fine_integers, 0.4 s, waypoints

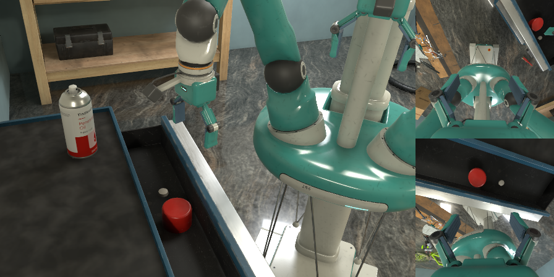R 440 -283 1052, -1 0 -100, -47 -88 0, 96. L 372 0 1244, 0 0 -100, 0 -100 0, 96. Camera 1073 9 1521, -76 -31 -57, -41 91 4
43987,-28333,105181,30453,-7635,-97,9598,37202,-50,124396,31407,-5,10,9599

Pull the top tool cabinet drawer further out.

48402,-27091,97547,29590,-10622,15,9596,37152,-40,124421,31404,-8,7,9599
